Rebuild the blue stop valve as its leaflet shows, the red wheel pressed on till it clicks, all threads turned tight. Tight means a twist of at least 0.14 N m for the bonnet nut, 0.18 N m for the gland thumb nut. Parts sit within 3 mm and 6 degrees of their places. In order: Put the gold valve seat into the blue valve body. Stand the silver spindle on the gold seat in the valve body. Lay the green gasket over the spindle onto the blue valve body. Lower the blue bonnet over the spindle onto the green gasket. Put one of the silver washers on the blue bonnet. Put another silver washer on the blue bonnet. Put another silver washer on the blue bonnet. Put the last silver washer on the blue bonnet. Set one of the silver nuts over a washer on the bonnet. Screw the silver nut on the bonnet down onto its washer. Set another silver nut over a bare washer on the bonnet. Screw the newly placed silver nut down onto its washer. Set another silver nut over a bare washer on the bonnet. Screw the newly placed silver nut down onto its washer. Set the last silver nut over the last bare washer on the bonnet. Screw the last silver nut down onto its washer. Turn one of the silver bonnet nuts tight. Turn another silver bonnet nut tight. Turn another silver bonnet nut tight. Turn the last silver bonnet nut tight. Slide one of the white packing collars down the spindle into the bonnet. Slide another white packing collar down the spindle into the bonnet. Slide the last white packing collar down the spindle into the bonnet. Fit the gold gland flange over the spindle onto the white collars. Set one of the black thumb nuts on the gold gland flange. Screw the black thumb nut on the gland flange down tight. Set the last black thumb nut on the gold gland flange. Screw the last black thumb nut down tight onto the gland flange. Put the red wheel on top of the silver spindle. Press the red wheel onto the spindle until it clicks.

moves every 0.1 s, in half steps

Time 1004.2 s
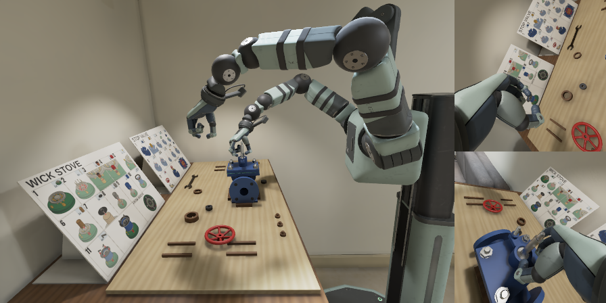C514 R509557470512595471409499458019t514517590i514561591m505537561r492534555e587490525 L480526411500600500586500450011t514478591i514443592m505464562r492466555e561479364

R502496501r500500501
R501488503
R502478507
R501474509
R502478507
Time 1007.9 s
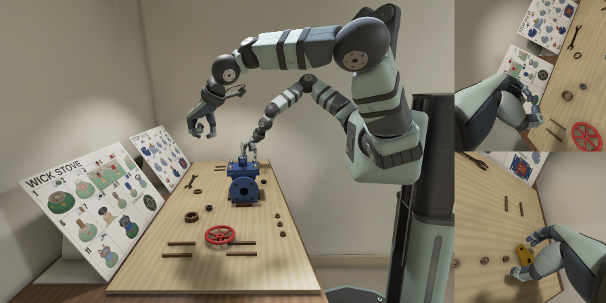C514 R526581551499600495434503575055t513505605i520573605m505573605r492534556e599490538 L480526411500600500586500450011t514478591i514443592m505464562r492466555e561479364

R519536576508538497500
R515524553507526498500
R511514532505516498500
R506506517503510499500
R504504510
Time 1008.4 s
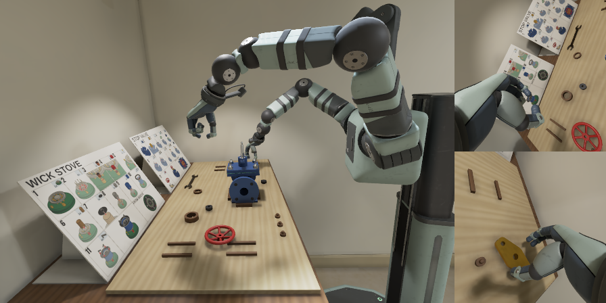C514 R528586562500600499450501587056t513505605i520573605m505573605r492534556e595495539 L480526412500600500586500450011t514478591i514443592m505464562r492466555e561479364

R503500503502502501500
hold
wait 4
R501498498
hold
hold
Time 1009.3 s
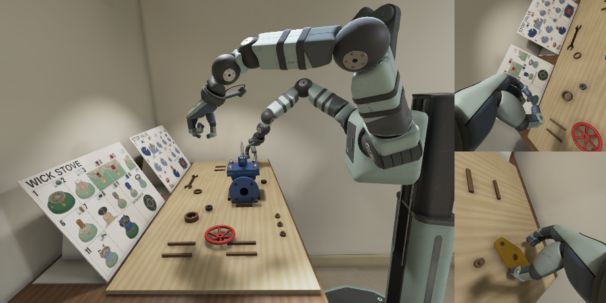C514 R528586562500600500450500587056t513505605i520573605m505573605r492534556e594495539 L480526412500600500586500450011t514478591i514443592m505464562r492466555e561479364

hold
R503512499
R503526497
R501530496
R501526496
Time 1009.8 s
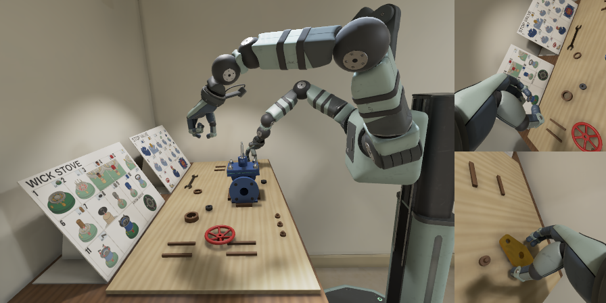C514 R528591562500600500450500587056t513505605i520573605m505573605r492534556e592497539 L480526412500600500586500450011t514478591i514443592m505464562r492466555e561479364

R503520499
R504514500
R503508499
R503502499498498499500
hold
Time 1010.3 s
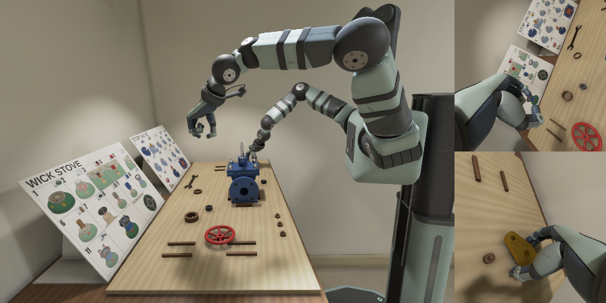C514 R528594561500600500450501586056t513505605i520573605m505573605r492534556e591499539 L480526412500600500586500450011t514478591i514443592m505464562r492466555e561479364

hold
Rt500501500i500499500m500498500
Rt500505500i500496500m500495500
hold
Rt500505500i500495500m500495500
Rt500504500i500495500m500495500
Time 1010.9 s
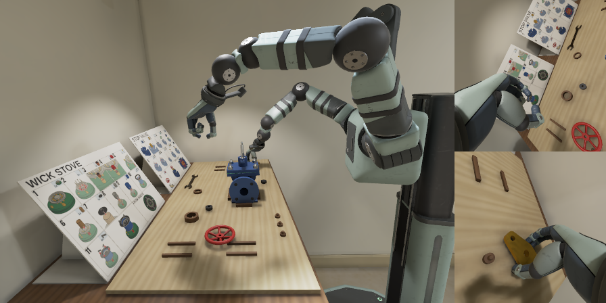C514 R528594561500600500450501586045t513510605i520568605m505568605r492534556e591499539 L480526412500600500586500450011t514478591i514443592m505464562r492466555e561479364

Rt500504500i500495500m500495500
Rt500504500i500495500m500495500
Rt500504500i500495500m500495500
Rt500504500i500495500m500495500
Rt499500500i500499500m500499500
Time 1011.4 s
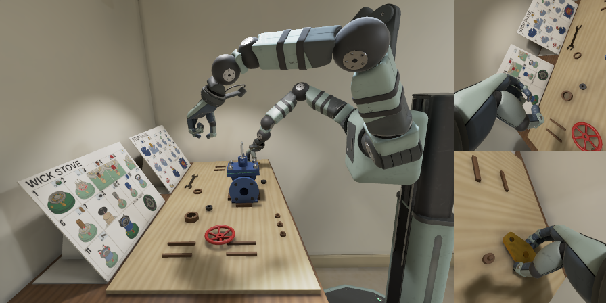C514 R528594562500600500450501586036t513514605i520562606m505562605r492534556e591499539 L480526412500600500586500450011t514478591i514443592m505464562r492466555e561479364

Rt500509499i499497499m500497499r500500499
Rt501517496i499493498m500494497r500500497
Rt502523495i499490498m500491497
Rt502521495m499490497
Rt501514497i500493499m499491498r500500498
Rr500500498
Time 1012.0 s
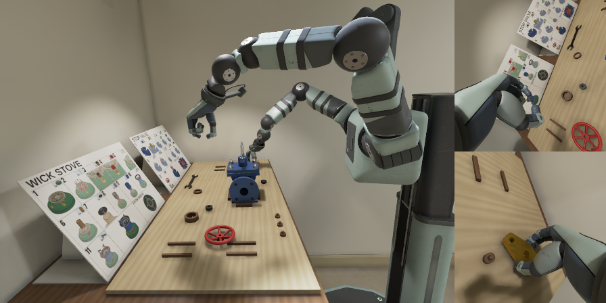C514 R528594561500600500450501586032t513517604i520561605m505562605r492534552e591499539 L480526412500600500586500450011t514478591i514443592m505464562r492466555e561479364

Rr500500498
R502496501t501515497m500492498r500500498
R502482501
R502466501r500500498
R503454499
R500446494t501516497i499493499r500501498
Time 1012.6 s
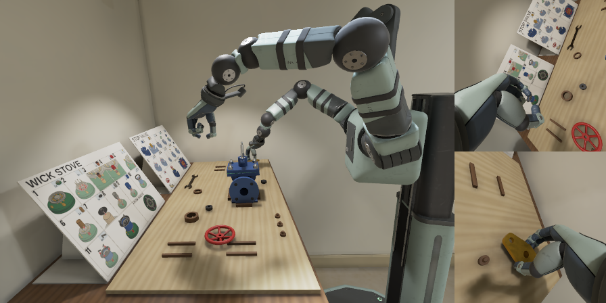C514 R528588562500600499450501586032t513516604i520561605m506561605r492534549e594496539 L480526412500600500586500450011t514478591i514443592m505464562r492466555e561479364

R495444474502494501500t501518496i499492499m499490497
R489446451502486501500t501520495i499491498m499489497
R485448429500480500500t502521494i499490497m499489496r500501499
R482448420500476500500
R482448415500474500500i500491498r500501499e502476473
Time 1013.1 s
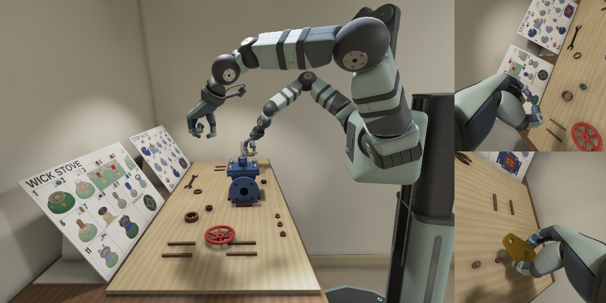C514 R525574548500600500438500579031t513517604i519560605m505561605r492535547e596487532 L480526412500600500586500450011t514478591i514443592m505464562r492466555e561479364

R482448415500474500500
R481448417500476500500
R481450417500476500500
R482450415498476499500
R482448415498474499500
